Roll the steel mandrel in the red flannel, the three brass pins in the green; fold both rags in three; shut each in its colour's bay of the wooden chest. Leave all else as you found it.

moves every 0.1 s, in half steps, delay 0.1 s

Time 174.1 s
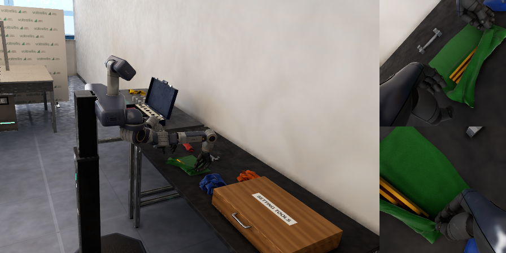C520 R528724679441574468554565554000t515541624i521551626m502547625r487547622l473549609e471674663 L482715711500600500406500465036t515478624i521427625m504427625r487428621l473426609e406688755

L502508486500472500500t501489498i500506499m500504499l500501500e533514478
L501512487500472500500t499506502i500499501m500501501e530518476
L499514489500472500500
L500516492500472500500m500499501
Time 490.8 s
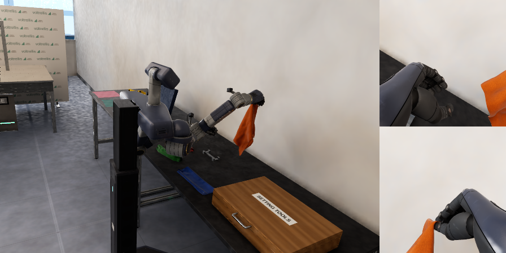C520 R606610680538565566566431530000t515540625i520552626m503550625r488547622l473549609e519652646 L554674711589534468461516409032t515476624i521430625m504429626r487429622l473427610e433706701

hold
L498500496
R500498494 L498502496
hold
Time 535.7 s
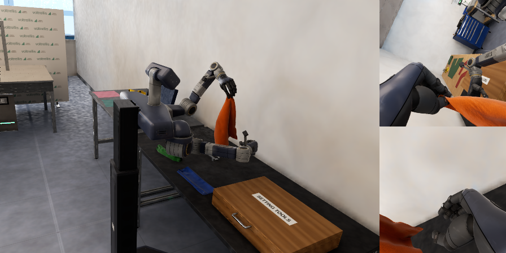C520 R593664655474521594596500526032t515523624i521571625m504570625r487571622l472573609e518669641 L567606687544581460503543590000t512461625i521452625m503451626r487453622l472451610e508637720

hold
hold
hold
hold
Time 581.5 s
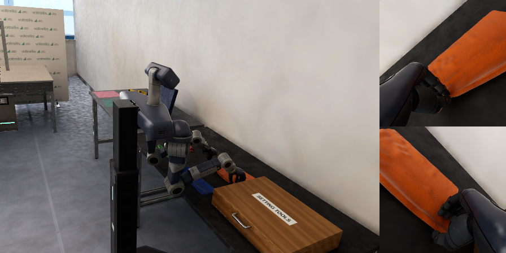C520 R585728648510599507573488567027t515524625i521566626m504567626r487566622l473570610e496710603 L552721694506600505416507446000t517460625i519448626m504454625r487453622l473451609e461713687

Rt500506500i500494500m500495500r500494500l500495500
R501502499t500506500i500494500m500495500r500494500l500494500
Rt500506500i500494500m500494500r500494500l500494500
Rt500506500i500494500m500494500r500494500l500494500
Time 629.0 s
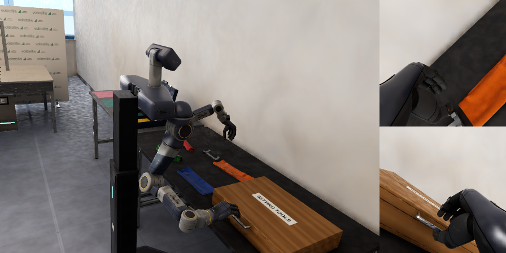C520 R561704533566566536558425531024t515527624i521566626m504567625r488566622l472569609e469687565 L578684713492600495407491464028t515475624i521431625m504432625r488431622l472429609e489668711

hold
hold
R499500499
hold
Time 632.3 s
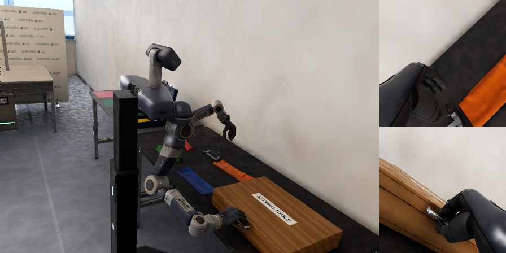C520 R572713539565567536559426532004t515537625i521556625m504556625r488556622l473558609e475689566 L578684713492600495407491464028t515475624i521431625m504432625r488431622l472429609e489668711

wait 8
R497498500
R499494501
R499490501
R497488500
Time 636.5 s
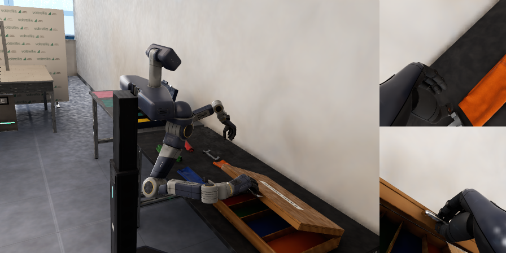C520 R582671545567564538556423531002t515539624i521556626m504556625r488556622l473558609e475686552 L578684713492600495407491464028t515475624i521431625m504432625r488431622l472429609e490668711

R528442517500500497500
R528444517
R529446518503502497500t501505498
R531448519
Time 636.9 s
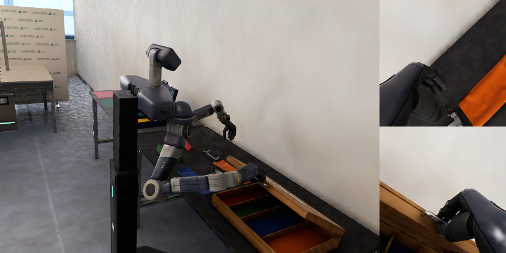C520 R589658549568563538555422531002t515539625i521556626m504556625r488556622l473558609e478682541 L578684713492600495407491464028t515475624i521431625m504432625r488431622l472429609e490668711

R532450521t501504498
R535452521500500497500
R537452522
R538454523500502500500t500504499
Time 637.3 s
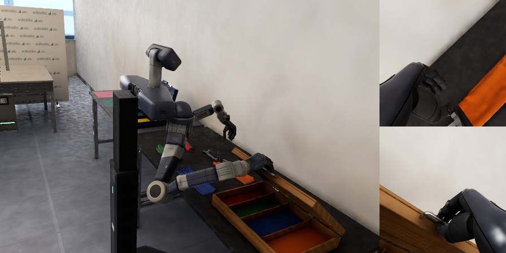C520 R597648553568562538554422530003t515538624i521556626m504556625r488556622l473558609e484676529 L578684713492600495407491464028t515475624i521431625m504432625r488431622l472429609e490668711

R538456523497502503500
R540456525496500504500
R540458525496500504500
R532466521t500504499e548464470
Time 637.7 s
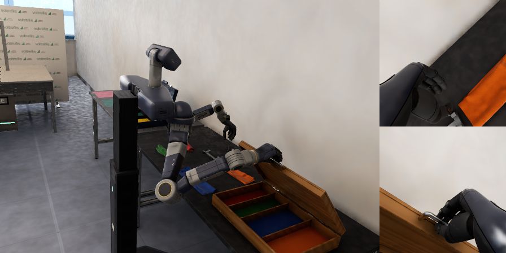C520 R606639558566565537557424532003t515538624i521556626m504556625r488556622l473558609e495664516 L578684713492600495407491464028t515475624i521431625m504432625r488431622l472429609e489668711

R521476516499502501500e542488492
R509486508t500503500e527498500
R500494503500500500500e510500501
Re504500501
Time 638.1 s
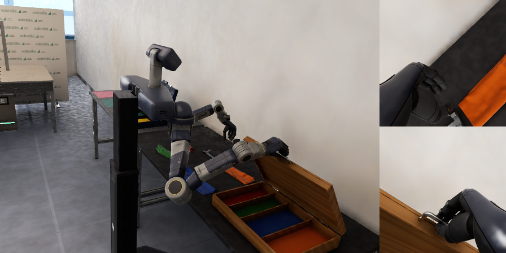C520 R611635561565567536558425532003t515538624i521556626m504556625r488556622l473558609e500663515 L578684713492600495407491464028t515475624i521431625m504432625r488431622l472429609e489668711

Rt500504499
R499496501
R507492507499500501500e521498500
R518484513497500503500e538496502
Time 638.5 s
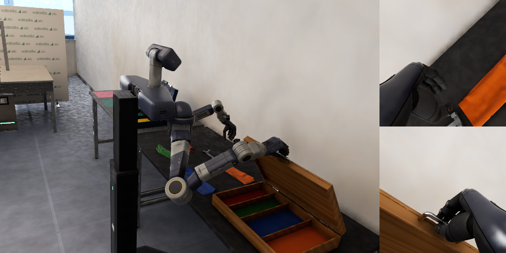C520 R611635561565567536558425532003t515538625i521556626m504556625r488556622l473558609e502663515 L578684713492600495407491464028t515475624i521431625m504432625r488431622l472429609e490668711

R531478519496500504500e555484498
R541474523496502507500t500503499e568478499
R544472526496502507500e569468495
R544472526496500504500e563458492
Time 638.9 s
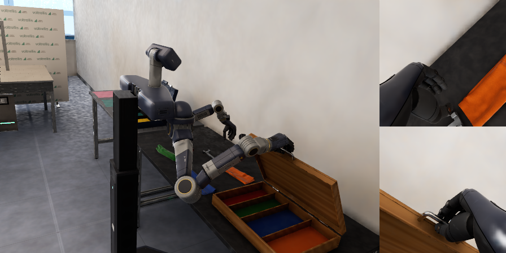C520 R619630565562570534562429533002t515539624i521556626m504556625r488556622l473558609e515658515 L578684713492600495407491464028t515475624i521431625m504432625r488431622l472429609e489668711

R544474526496500504500e559456494
R545476527498502506500e561460504
R545478527498502506500t500502499e568478520
R547480528496500504500e573496538
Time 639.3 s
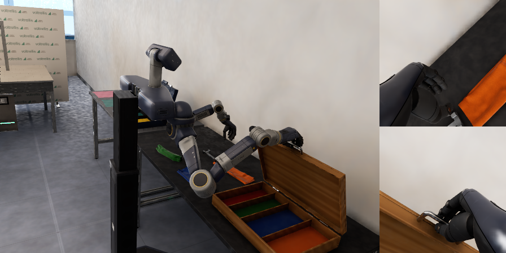C520 R630625571559574532565433535002t515539624i521556626m504556625r488556622l473558609e529651516 L578684713492600495407491464028t515475624i521431625m504432625r488431622l472429609e489668711

R544484529496500504500e571502547
R528490520t500501499e546502536
R509496508
Rt499500500
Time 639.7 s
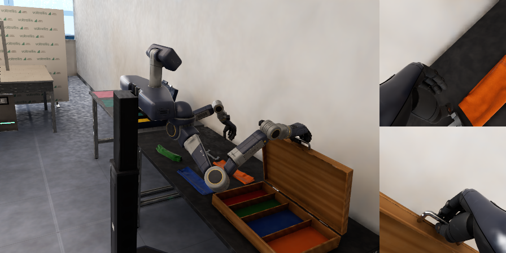C520 R638623575556576531567436537001t515540624i521556626m504556625r488556622l473558609e538651522 L579684713492600495407491464028t515475624i521431625m504432625r488431622l472429609e489668711

Rt499500500
Rt499500501
hold
R497498503499500501500t500500501 L499496501
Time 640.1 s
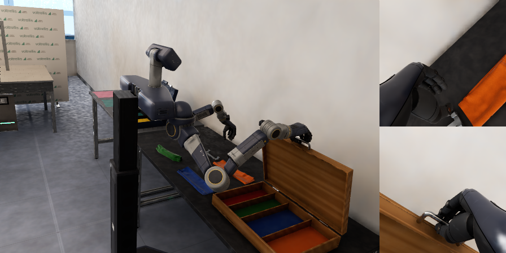C520 R638623575557576531567435536003t515538624i521556626m504556625r488556622l473558609e539651522 L578684713492600495407491464028t515475624i521431625m504432625r488431622l472429609e489668711

Re500496503 L497490500e500490500
R496500502e496496504 L497484500e500484500
Rt501499500e493494505 L497478500e500478500
Re492492506 L496474502e500474500
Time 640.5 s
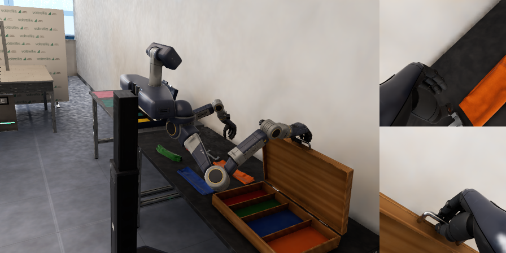C520 R638623575557577531567436536002t514539625i521556626m504556625r488556622l473558609e538650523 L578681713492600495407491464028t515475624i521431625m504432625r488431622l472429609e489665711

Rt501498500e491490508 L496468502e500468500
Re488488508 L497464500e500464500
Re486486509 L499462501e500460500
Re485486511 L499460501e500458500
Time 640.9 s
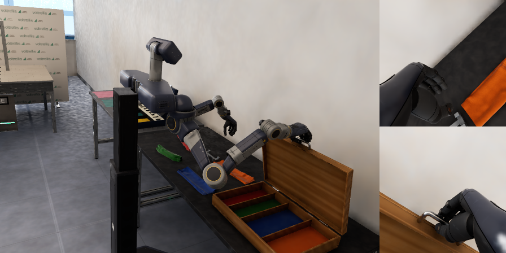C520 R638623575557577531567436537003t515538624i521556626m504556625r488556622l473558609e535647524 L578674713492600495407491464028t515475624i521431625m504432625r488431622l472429609e489657711

Re485484511 L496458502e500458500
Re485484511 L496458502e500458500
Re487482512 L497460500e500460500
Re488482511 L497462500e501460499
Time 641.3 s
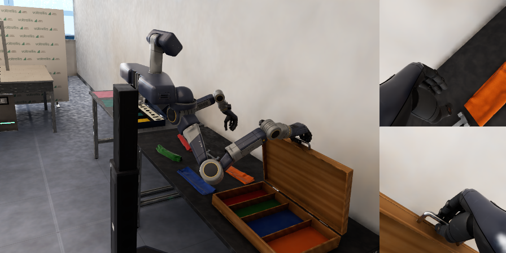C520 R638623575557577530567436537003t515538624i521556626m504556625r488556622l473558609e531644527 L578665713492600495407491464028t515475624i521431625m504432625r488431622l472429609e489648711

Re488482511 L499464501e501464499
Rt501498500e489484509 L499466501e500466500
R499498501e492486509 L497470500e501472501
Re493488507 L496476502e500476500
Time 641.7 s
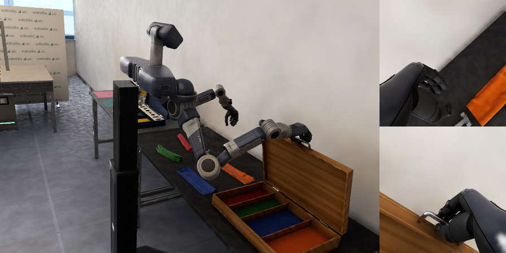C520 R638623575557577530567436537003t515538624i521556626m504556625r488556622l473558609e528640529 L578657713492600495407491464028t515475624i521431625m504432625r488431622l472429609e489641711

Rt501499501 L497482503e500482500
L499488501e501488501
L497494500
L497496500
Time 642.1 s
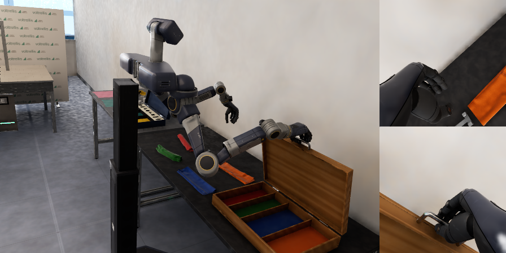C520 R638623575556577530567436537003t515538624i521556626m504556625r488556622l473558609e527639529 L578654713492600495407491464028t515475624i521431625m504432625r488431622l472429609e489638711

hold
hold
hold
R500496503
R505494507e508484491
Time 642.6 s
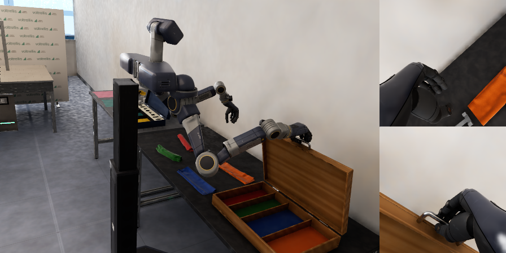C520 R638623575556577530567436537003t515538624i521556626m504556625r488556622l473558609e528639529 L578654713492600495407491464028t515475624i521431625m504432625r488431622l472429609e489638711

R510492509t501498500e513476485
R513490509499500501500e518474486
R512490511e521474489
R512490511499500501500e519474490
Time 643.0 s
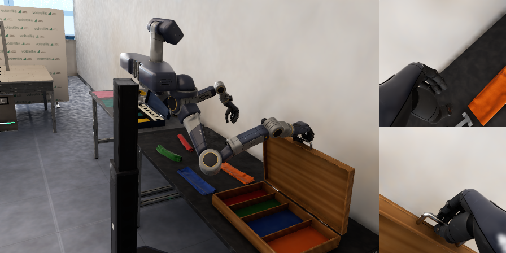C520 R641622577555578530568437537006t516535625i521556626m504556625r488556622l473558609e531633526 L578654713492600495407491464028t515475624i521431625m504432625r488431622l472429609e489638711

R509490508t500502500e516476491
R505492507e512480492
R500494503500500500500t500503500
Rt500503499
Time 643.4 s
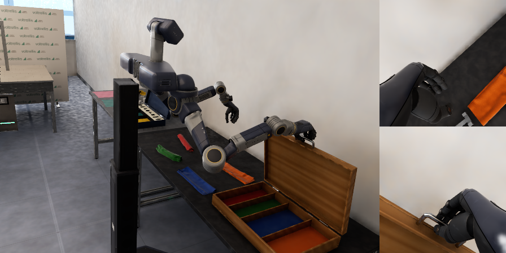C520 R643621578555578530569437537006t516535625i521556626m504556625r488556622l473558609e533630524 L578654713492600495407491464028t515475624i521431625m504432625r488431622l472429609e489638711

Rt500504499
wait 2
R494498498 B500499501
R490498494500502500500t499503499 B501499503
R487498491 B502498505
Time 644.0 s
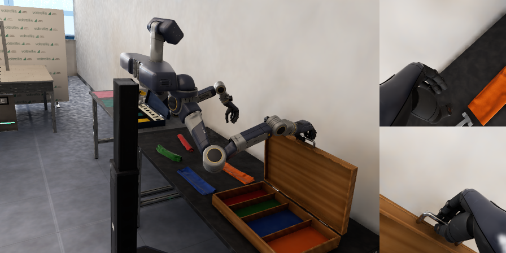C520 R643621578555578530568437537003t516538625i521556626m504556625r488556622l473558609e533630524 L578654713492600495407491464028t515475624i521431625m504432625r488431622l472429609e489638711

R485498487500504500500 B503496507
R483498483 B504495509
R479498479500504500500 B505495511
R474498475500506500500 B505494513
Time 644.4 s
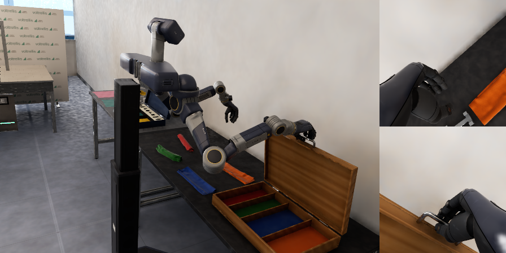C520 R643621578555578530568437537002t515539624i521556626m504556625r488556622l473558609e533631524 L578654715492600495408491462028t515475624i521431625m504432625r488431622l472429609e489638711

R473498473499506501500t500501500 B505493514
R470496471499506501500 B506492516
R467496465500506500500 B507491517
R467498462500506500500t501500500 B508491519
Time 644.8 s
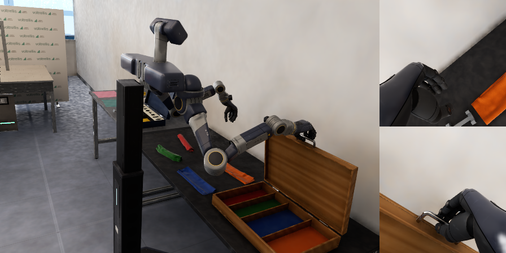C520 R643621578555578529569438537003t515538624i521556626m504556625r488556622l473558609e535633523 L577654719493600495410491458028t515475624i521431625m504432625r488431622l472429609e488638710

R465500461500508500500e464520498 B508490520
R462500461500508500500e462522501 B508490521
R459498458500508500500 B509489522
R456496456500510500500t500499500 B509489522
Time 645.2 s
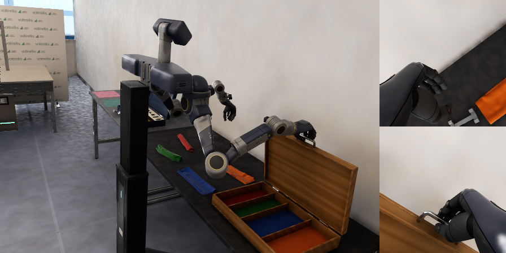C520 R643621578555578530569437537003t515538624i521556626m504556625r488556622l473558609e537638525 L575654724493600494413491452028t515475624i521431625m504432625r488431622l472429609e487638710

R456498456500510500500 B509489523
R458498454500508500500 B509489524
R458498454499508501500 B510488524
R459498456499508501500t500501500e459516504 B510488523
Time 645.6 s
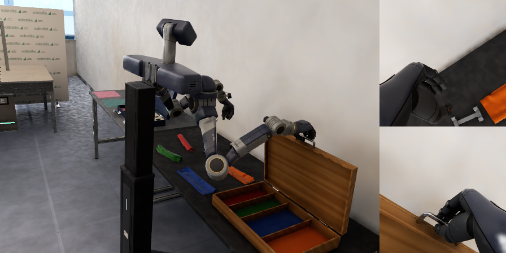C520 R643621578555578530568437537004t515537624i521556626m504556625r488556622l473558609e538640527 L573654729493600494416491447028t515475624i521431625m504432625r488431622l472429609e486638709

R459498456500510500500 B509488523
R459498456500510500500 B509489523
R459498456501508501500 B509489523
R459498458501508501500 B509489522
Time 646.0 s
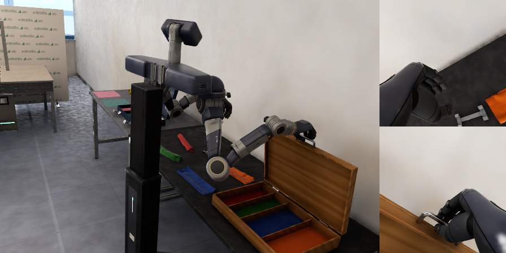C520 R643621578555578530569437537004t515537625i521556626m504556625r488556622l473558609e540645532 L570654735494600493421491440028t515475624i521431625m504432625r488431622l472429609e485638708

R461498460499508501500t499502499 B508490521
R465498461499508501500 B508491519
R465498464500506500500e468514515 B508491518
R467498468500506500500 B507491517
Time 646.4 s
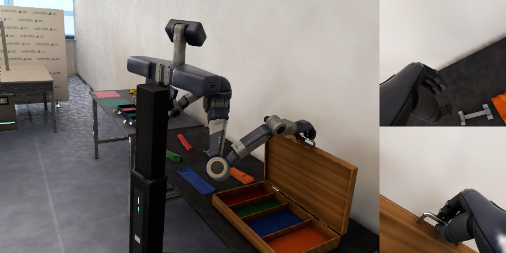C520 R643621578555578530569438537003t515538624i521556626m504556625r488556622l473558609e541648537 L568654739494600493424491435028t515475624i521431625m504432625r488431622l472429609e485638708

R471498469500506500500 B506492516
R474498472500506500500t501501500 B505493514
R476498476500504500500 B505494513
R479498479500504500500 B504495511
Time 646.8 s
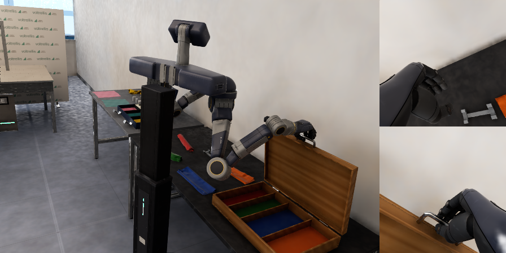C520 R643621579555578530569437537003t514538624i521556626m504556625r488556622l473558609e542649541 L566654743495600493428491432028t515475624i521431625m504432625r488431622l472429609e484638707

R483498483 B504496509
R487498488500502500500 B503496506
R490498491 B502497504
R493500493 B501499503
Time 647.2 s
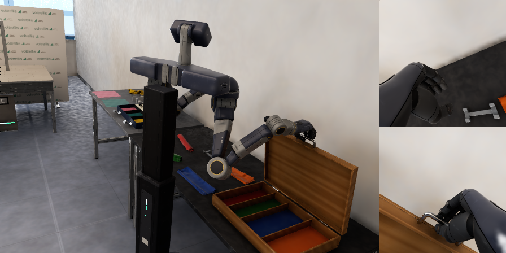C520 R644621579555578530568437537003t515538624i521556626m504556625r488556622l473558609e543650543 L564654744495600492429491430028t515475624i521431625m504432625r488431622l472429609e484638707

hold
hold
hold
R497498500t501500500
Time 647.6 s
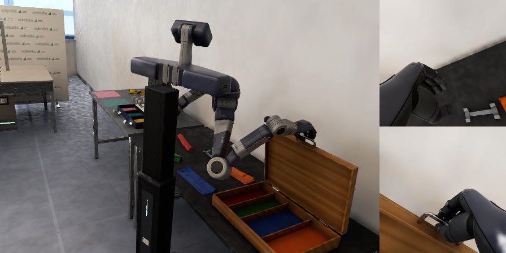C520 R643621579555578531568437537003t515538624i521556626m504556625r488556622l473558609e543650544 L564654745495600493430491430028t515475624i521431625m504432625r488431622l472429609e484638707

Rt501500500
Rt500500501
Rt499500500
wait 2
R501498501
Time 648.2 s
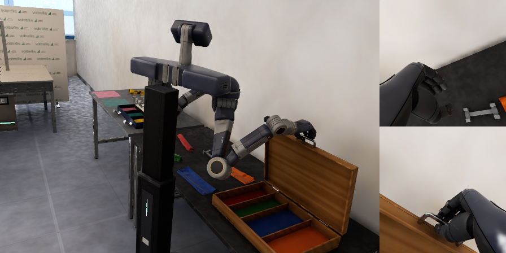C520 R643621579555578531568437538004t515537625i521556626m504556625r488556622l473558609e543650544 L564654745495600492430491430028t515475624i521431625m504432625r488431622l472429609e484638707

R509496505499500501500t500501500
R515496508
R520496510497502503500
R522496511t501501499
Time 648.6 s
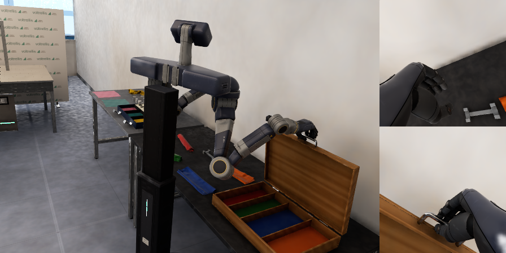C520 R647620581553579529570439538004t515537625i521556626m504556625r488556622l473558609e547648540 L564654745495600492430491430028t515475624i521431625m504432625r488431622l472429609e484638707

R519496512499500501500
R519496512497500503500
R519496512
R519498512499500501500t500500501
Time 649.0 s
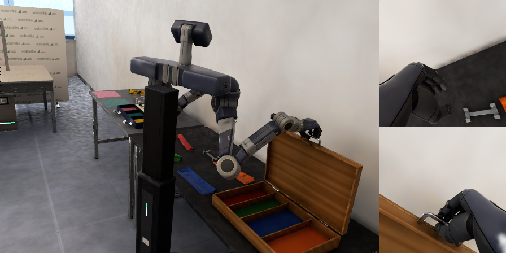C520 R652620584552581528571441539003t515538624i521556626m504556625r488556622l473558609e553644537 L564654745495600493430491430028t515475624i521431625m504432625r488431622l472429609e484638707

R521498513500500503500
R521498513500500503500
R519498512499500501500
R520498510497502503500
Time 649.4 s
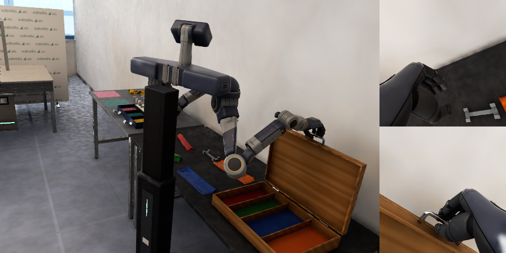C520 R657620587550582527572443540003t515538625i521556626m504556625r488556622l473559610e559641535 L564654745495600492430491430028t515475624i521431625m504432625r488431622l472429609e484638707

R520500510
R519500512499500501500
R518500513499500501500
R519500512499500501500e529492504
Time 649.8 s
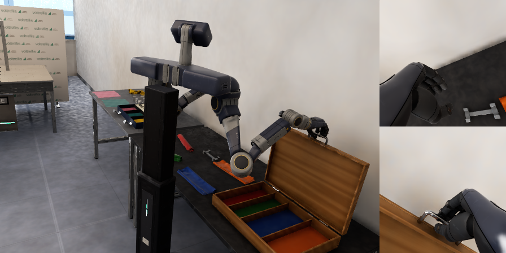C520 R662620589548584526574445540003t515538625i521556626m504556625r488556622l473559610e565638533 L564654745495600492430491430028t515475624i521431625m504432625r488431622l472429609e484638707

R519500512499500501500l500500499e527494506
R515500510499500501500
R509500505r500500499l499499499
R501498501
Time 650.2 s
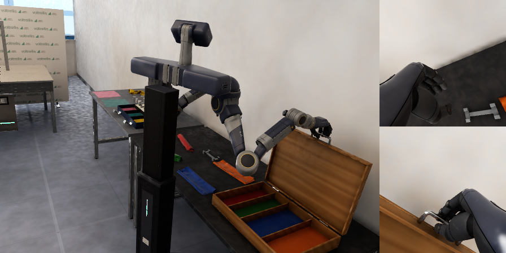C520 R667621592547585525574447541003t515538625i521556626m504556625r487557622l473559609e569637534 L564654745495600492430491430028t515475624i521431625m504432625r488431622l472429609e484638707

R497498500500500500500
Rl500499500
Rr500499500
R496498499l501499500
Rr500498500
R494498498
R493498499l500500501
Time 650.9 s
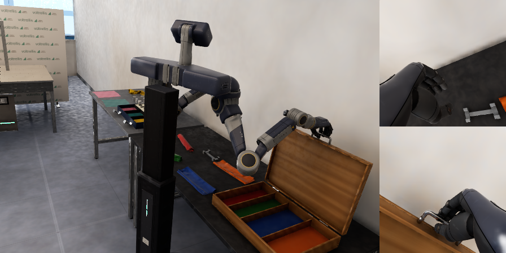C520 R667621592547585525574447541003t515538625i521556626m504556625r487557622l473558609e570637534 L564654745495600492430491430028t515475624i521431625m504432625r488431622l472429609e484638707

Rr500498499
hold
R496498499
hold
Rt500494499
Rt499488501
Rt497482502
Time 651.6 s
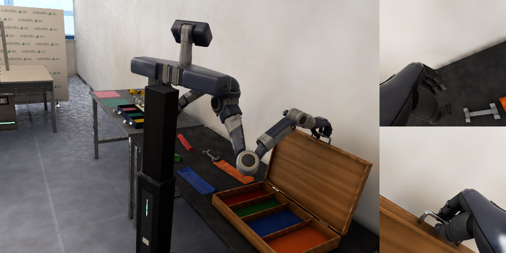C520 R666621592547585525574447541005t515536624i521556626m504556625r487556622l472559610e569637534 L564654745495600492430491430028t515475624i521431625m504432625r488431622l472429609e484638707

Rt497482502
Rt497482501
Rt498483501
Rt498483500
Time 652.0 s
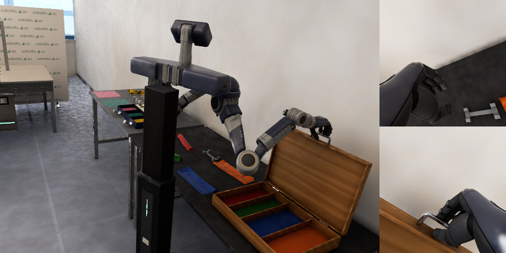C520 R666620592547584526574446540015t514526626i521556626m504556625r487555621l472558610e570636534 L564654745495600492430491430028t515475624i521431625m504432625r488431622l472429609e484638707

Rt499483500
hold
Rt499483500
Rt500483500
